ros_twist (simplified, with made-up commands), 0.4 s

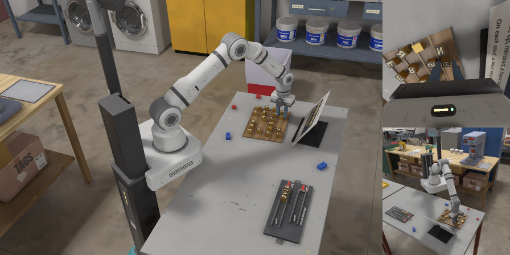R 679 -102 40, 0 0 -100, 30 -95 0, 27. Base. Camera -589 -1168 1244, 44 66 -61, 79 -60 -9

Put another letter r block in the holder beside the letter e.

twist: {linear: {x: 0.000, y: 0.000, z: -0.012}, angular: {x: 0.00, y: 0.00, z: 0.00}}
gripper: {position: 0.027}
cmd_vel: {linear: {x: 0.000, y: 0.000}, angular: {z: 0.000}}
